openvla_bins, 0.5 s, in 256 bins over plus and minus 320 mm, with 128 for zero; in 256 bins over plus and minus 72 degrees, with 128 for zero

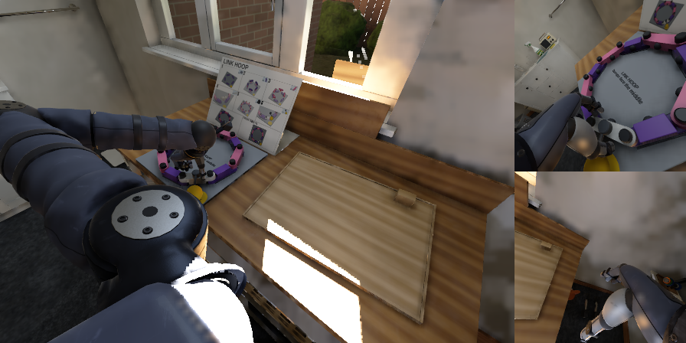R 426 101 218, 0 73 68, 83 -38 41, 96, tips 15 -12 123, 21 106 124, 4 106 125, -13 107 122, -28 104 102. L -206 0 717, 0 73 69, 76 44 -47, 58, tips 15 -10 125, 24 -83 126, 6 -84 125, -10 -41 65, -22 -39 59. Head 56 43. Camera 1284, 0 -73 -68

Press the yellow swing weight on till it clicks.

128 128 128 128 128 128 255 128 128 128 128 128 128 128 128 128 128 128 128 128 128 128 128 128 128 128 128 128 121 128 126 128 128 132 128 128 132 128 128 128 128 128 128 128 128 128
